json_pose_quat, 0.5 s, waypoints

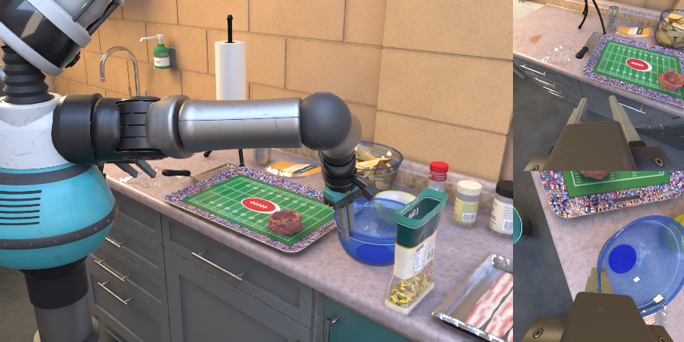R 216 -582 92, 16 -19 -97, 47 -85 24, 3. L 393 -91 178, 64 -31 -70, -34 -94 11, 42. Camera -777 -331 650, 93 -4 -37, -4 -100 0
{"right": {"position": [0.216, -0.582, 0.092], "rotation": [0.114, 0.959, 0.253, 0.051], "gripper": 0.003}, "left": {"position": [0.393, -0.091, 0.178], "rotation": [0.114, 0.912, -0.138, 0.370], "gripper": 0.042}}

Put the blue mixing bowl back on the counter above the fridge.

{"right": {"position": [0.216, -0.582, 0.090], "rotation": [0.110, 0.960, 0.252, 0.053], "gripper": 0.042}}
